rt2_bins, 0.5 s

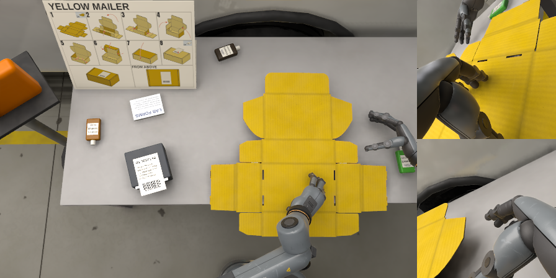R 720 -226 57, 19 88 -44, 97 -24 -7, 96, tips 17 -13 122, 29 106 123, 6 107 125, -18 107 121. L 508 -16 21, 26 1 -97, -68 72 -18, 96, tips 17 14 122, 29 -106 123, 6 -107 125, -18 -106 121. Base. Camera 423 293 1014, 25 0 -97, 4 -100 1

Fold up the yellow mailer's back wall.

0 127 142 129 128 128 128 0 128 128 128 128 128 128 128 128 128 128 128 128 125 128 131 129 69 128 0 128 128 128 128 128 128 128 128 128 128 128 128 128 128 128
